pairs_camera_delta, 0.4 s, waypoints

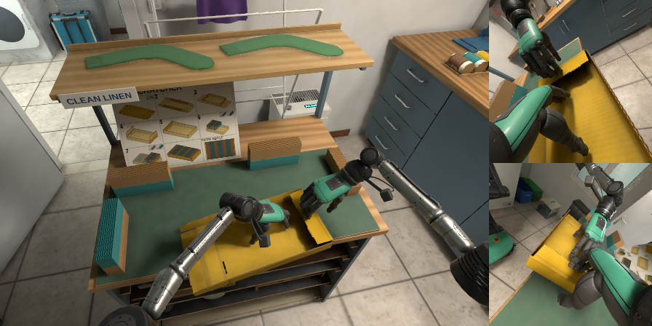R 225 147 834, -11 68 72, -94 16 -30, 59, tips 15 10 125, 20 85 126, 4 84 125, -12 85 122, -28 87 109. L 75 206 821, -2 69 73, -87 34 -35, 96, tips 15 12 123, 21 -106 124, 4 -106 125, -12 -107 122, -28 -104 103. Base. Camera 1643, 1 -67 -74

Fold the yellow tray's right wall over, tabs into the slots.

R: position x=-6 y=+4 z=+6 rotation rx=-0.7 ry=-1.6 rz=+0.6 grip=-11 thumb thumb_x=+0 thumb_y=+6 thumb_z=+0 index index_x=+1 index_y=-6 index_z=+0 middle middle_x=+0 middle_y=-7 middle_z=+0 ring ring_x=+0 ring_y=-7 ring_z=+0 little little_x=+0 little_y=-11 little_z=+0 | L: position x=+2 y=+7 z=+11 rotation rx=+0.0 ry=-0.3 rz=-0.4 thumb thumb_x=+0 thumb_y=+0 thumb_z=+0 index index_x=+0 index_y=+0 index_z=+0 middle middle_x=+0 middle_y=+0 middle_z=+0 little little_x=+0 little_y=-1 little_z=-1 | base forward=+0 left=+0 turn_left=+0.0
